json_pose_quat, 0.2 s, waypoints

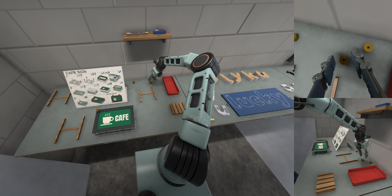R 753 -36 61, 41 23 -88, 50 -87 1, 41. Base. Head -8 50. Camera -4 124 690, 63 -9 -77, -15 -99 0
{"arm": {"position": [0.753, -0.036, 0.061], "rotation": [0.060, -0.937, -0.250, -0.236], "gripper": 0.041}, "base": [0.000, 0.000, 0.000], "head": [-0.148, 0.880]}

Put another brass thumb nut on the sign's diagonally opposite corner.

{"arm": {"position": [0.753, -0.036, 0.059], "rotation": [0.059, -0.937, -0.250, -0.237]}, "head": [-0.133, 0.872]}
